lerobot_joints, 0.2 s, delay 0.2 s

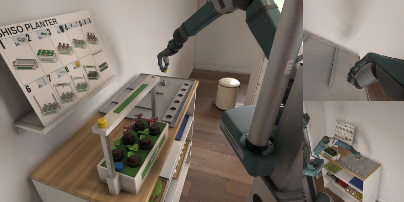R joints -32 32 93 17 0, 595 349 1014, 1 0 -100, 85 53 1, 1, tips 16 38 122, 21 48 123, 4 61 125. Torso joints 649. Base. Camera -466 497 1438, 86 -6 -51, -9 -100 -4
{"j1.pos": -31.8, "j2.pos": 32.5, "j3.pos": 93.3, "j4.pos": 16.7, "j5.pos": -0.2, "grip.pos": 1, "thumb_x.pos": 16.4, "thumb_y.pos": 38.2, "thumb_z.pos": 122.3, "index_x.pos": 21.2, "index_y.pos": 47.9, "index_z.pos": 122.9, "middle_x.pos": 3.7, "middle_y.pos": 61.0, "middle_z.pos": 124.8, "t1.pos": 648.7, "forward.pos": 0.0, "left.pos": 0.0, "turn_left.pos": 0.0}

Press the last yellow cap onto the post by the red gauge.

{"j1.pos": -38.2, "j2.pos": 21.2, "j3.pos": 103.3, "j4.pos": 18.5, "j5.pos": 0.2, "grip.pos": 0, "thumb_x.pos": 17.4, "thumb_y.pos": 50.3, "thumb_z.pos": 118.3, "index_x.pos": 19.6, "index_y.pos": 39.8, "index_z.pos": 120.4, "middle_x.pos": 4.6, "middle_y.pos": 53.6, "middle_z.pos": 122.1, "t1.pos": 648.7, "forward.pos": 0.1, "left.pos": 0.0, "turn_left.pos": 0.0}
